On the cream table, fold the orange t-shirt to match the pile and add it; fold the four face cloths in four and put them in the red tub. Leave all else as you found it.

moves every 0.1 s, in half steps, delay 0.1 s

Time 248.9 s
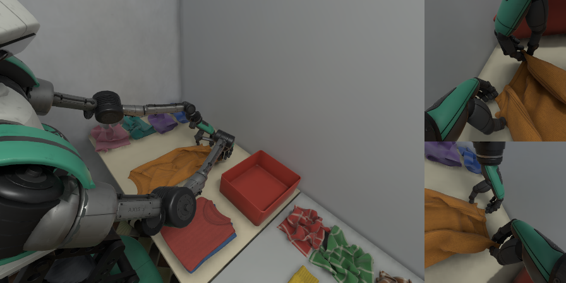C539 R521660422500600499516501599000t516542623i521557625m504557625r487552622l473554609e484608322 L504667453492600499401491488050t515486624i521421625m504421625r487420622l472419609e413597412

L497506499
L497506499
L498506501
L500506500
L500504500
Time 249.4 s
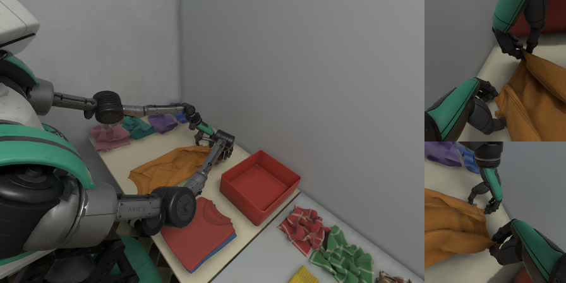C539 R521660422500600499516501599000t516542623i521557625m504557625r487552622l473554609e484608322 L504669453491600499401491488050t515486624i521421625m504421625r487420622l472419609e414597412

L500506500
Li499499500
L497506499
Lm500499500
hold
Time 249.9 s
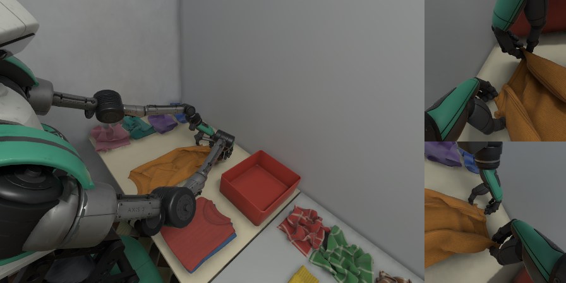C539 R521660422500600499516501599000t516542623i521557625m504557625r487552622l473554609e484608322 L504669453492600499401492488050t515486624i521422625m504421625r487420622l472419609e414596412

hold
Li500498501
L496506500501500497500m501499501
L496508500501500493500t500497500i500501500m500502500r500503500l500502500
Lt500493500i500503500m500502500r500507500l500506500
L496506500t501486499i500507499m500504499
